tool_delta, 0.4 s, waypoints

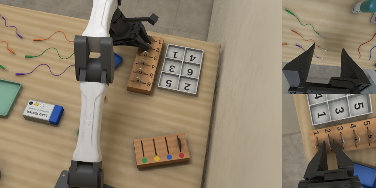R 25 840 677, 48 87 -11, -23 0 -97, 22. L -592 777 711, 2 100 -1, -95 2 32, 75. Camera 890, 0 87 50, 100 0 0

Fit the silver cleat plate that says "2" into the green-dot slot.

R500500500500500500478
